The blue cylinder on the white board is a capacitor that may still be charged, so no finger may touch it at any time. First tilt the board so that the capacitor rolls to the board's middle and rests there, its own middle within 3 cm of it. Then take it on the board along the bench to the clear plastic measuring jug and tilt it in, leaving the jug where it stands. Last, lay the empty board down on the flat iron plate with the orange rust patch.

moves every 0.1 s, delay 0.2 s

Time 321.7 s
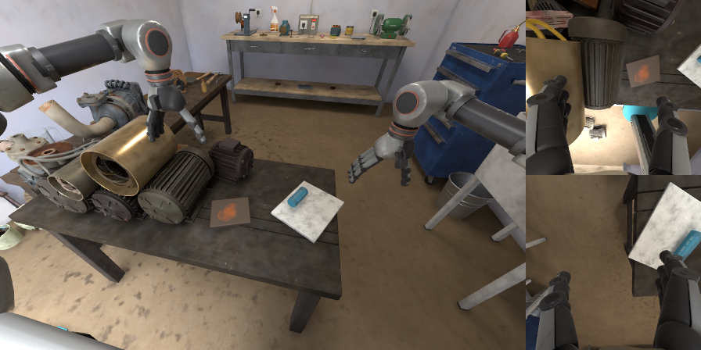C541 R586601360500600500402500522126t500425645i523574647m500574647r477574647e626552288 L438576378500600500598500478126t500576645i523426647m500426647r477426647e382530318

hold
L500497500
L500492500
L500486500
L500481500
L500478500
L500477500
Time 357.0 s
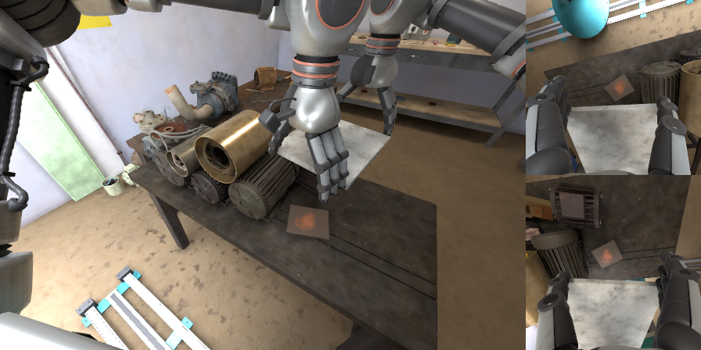C541 R560558368501600499582499443126t500425645i523574647m500574647r477574647e599523299 L517558321500600499437501578126t500576645i523426647m500426647r477426647e434495318

R497527501500496501500 L508527503500498499500r500500501
R497534500499496501500 L508534502501499499500
R497539500499496501500 L507540502501499499500
R496542499 L506542503
R496543499500498500500 L504542503501500499500r500501500
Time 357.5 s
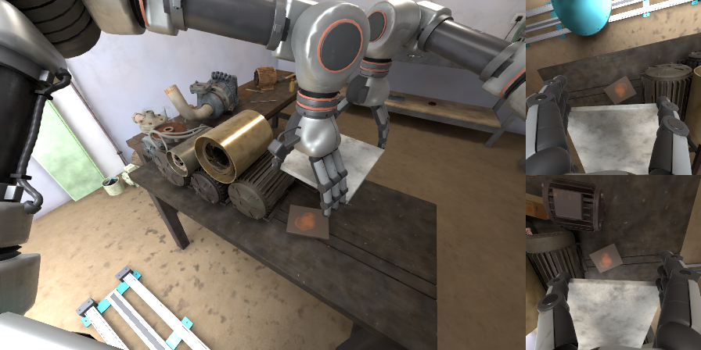C541 R561571370501600499585499447126t500424645i523574647m500574647r477574646e602529300 L519571321500600499434500575126t500575645i523426647m500426647r477425647e438499321

R497542498t500497499 L504542503
R497541497 L504541503t500503499
R497537497 L504536503r500501500
R496532497 L503531503
R496524497 L502523503
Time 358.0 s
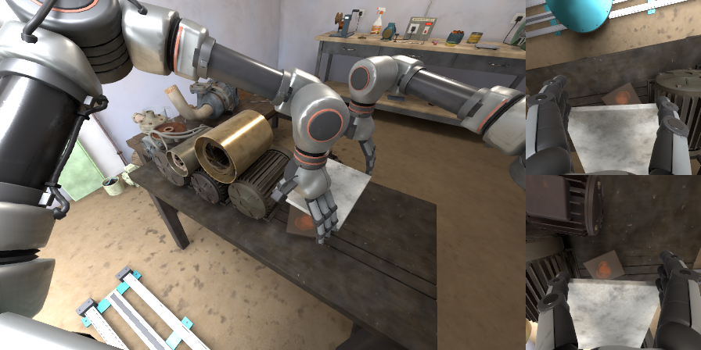C541 R562594371501600500586499448126t500424645i523574647m500574647r477574646e606541301 L521594321500600499433501574126t500575645i523426647m500426647r477426647e443508327

R496516497 L502516503
R496508497 L503508503
Rt500498500
Rr500499501
hold
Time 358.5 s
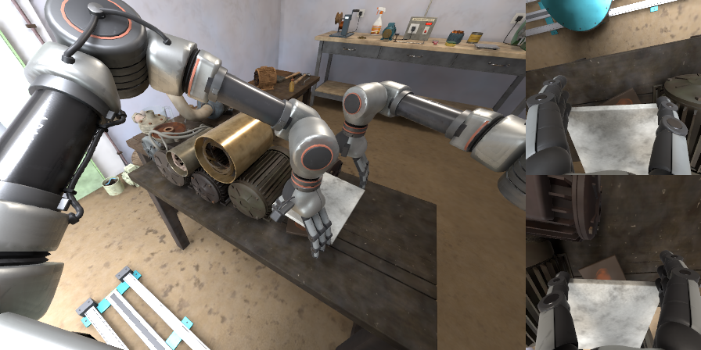C541 R562606371501600500585499448126t500424645i523574647m500574647r477573647e607547301 L521606321500600499433501574126t500576645i523426647m500426647r477426647e446514330

R496500497 L503499503
R496508497 L503507503
R496518497t500498498r500499500 L502517503r500500499e506507503
R496530498 L502529504t500501499e509513505
R497539497 L503538504500501499500e512519506
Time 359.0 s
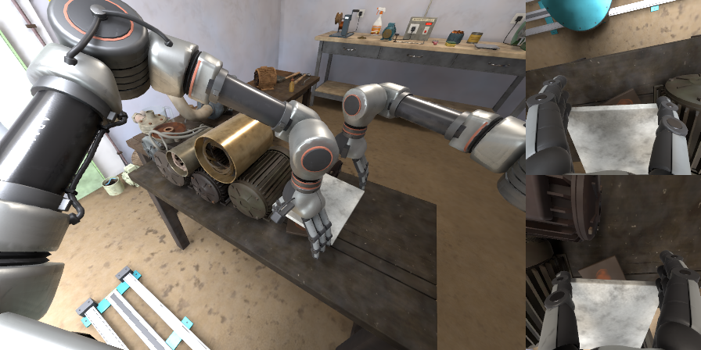C541 R562607371501600500586499448126t500424646i523574647m500574647r477574647e607548301 L521608321500600499432501574126t500576645i523426647m500426647r477426647e446515331

R497543497 L503542503e513522507
R496542497t500497498 L503541503
R496536497 L503535503r500501501
R496530497 L502529503t500502500
R496522497r500498501 L503521503
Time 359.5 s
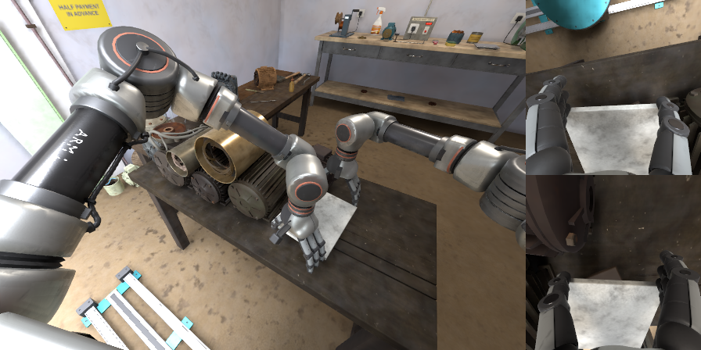C541 R562628371502600500585498448126t500425645i523574647m500574647r477574646e606559302 L521628321500600498433501574126t500575645i523426647m500426647r477426646e452525334

R496517497 L503515503
R496511497 L503510503t500502499
R496508497t500497499 L503506503
R496504497 L503503503
R496502497 L502501503
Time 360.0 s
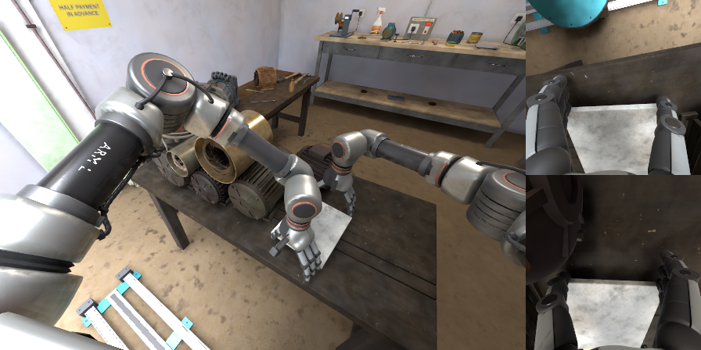C541 R562640370502600500585498448126t500424644i523574647m500574647r477574647e605565302 L521640321500600499433501574126t500576645i523426647m500426647r477426647e456532335

L502500503
hold
hold
R498500500t500498500 L501500501t500501499
R500500502 L499500499
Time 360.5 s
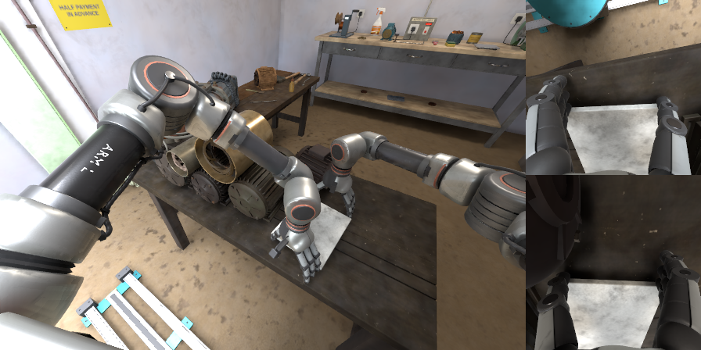C541 R562641371502600500585498448126t500424644i523574647m500574647r477574647e604565302 L521641321500600499433501574126t500576645i523426647m500426647r477426647e456533335

R501500503 L498500498
R502499504 L497498497
R502491503t500501500r500501500 L498491498
R501481501 L499481499t500499501
R500469500t500502500 L499470499
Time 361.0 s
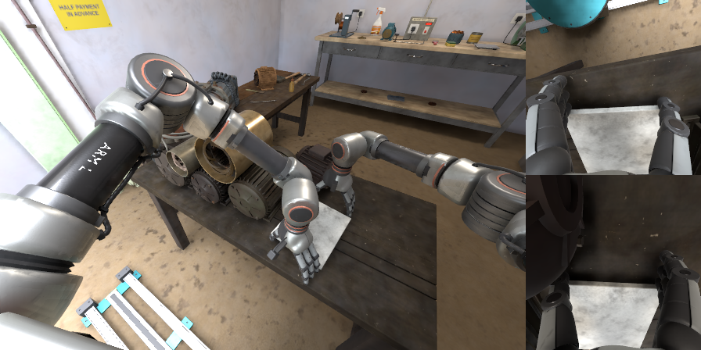C541 R562640372501600499586499449126t500422644i523574647m500574647r477573647e604566302 L520640320501600499433501574126t500577644i523426647m500426647r477426647e456532335

R500460500t500501500 L500461499
R500453500 L500453500
R500451500 L500450500
R500454500 L500454500
R500462500 L500462500
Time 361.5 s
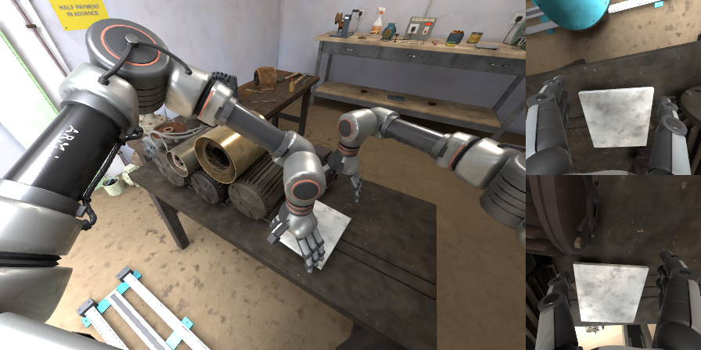C541 R562617372501600500586499449126t500424645i523574647m500574647r477574647e606554302 L520617320501600500433501574126t500576645i523426647m500426647r477426647e448518332

R500472500 L500472500
R500482501 L501482501
R500491501 L501492501
L500498500
hold
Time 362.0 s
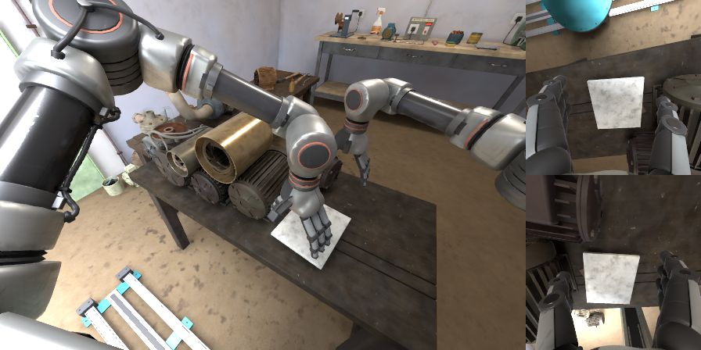C541 R562604372501600500586499449126t500424645i523574647m500574647r477574647e606547302 L520604320501600499433501574126t500576645i523426647m500426647r477426647e444512330

L500500500
hold
hold
hold
hold
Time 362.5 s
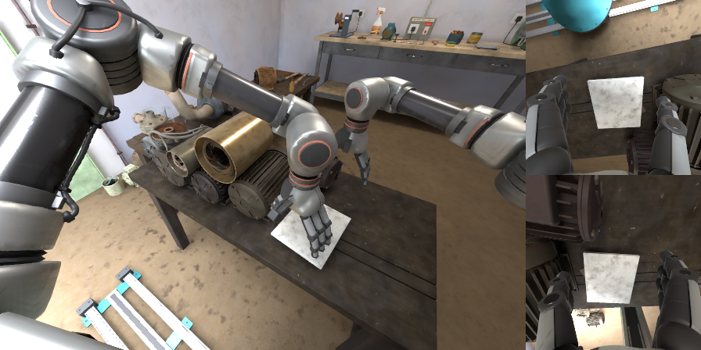C541 R562603372501600499586499449126t500424645i523574647m500574647r477574647e606547302 L520603320501600499433501574126t500576645i523426647m500426647r477426647e444512329

hold
hold
hold
hold
hold
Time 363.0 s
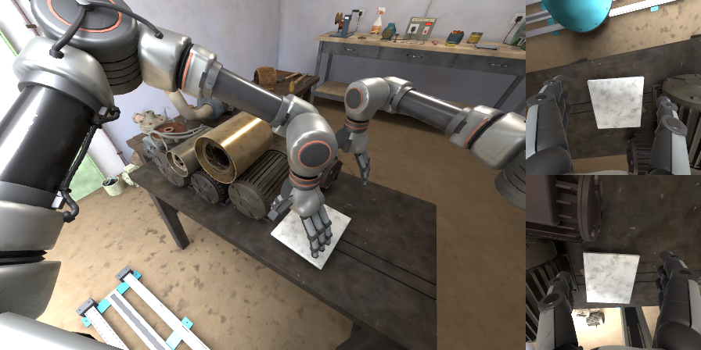C541 R562603372501600499586499449126t500424645i523574647m500574647r477574647e606547302 L520603320501600499433501574126t500576645i523426647m500426647r477426647e444512329

done
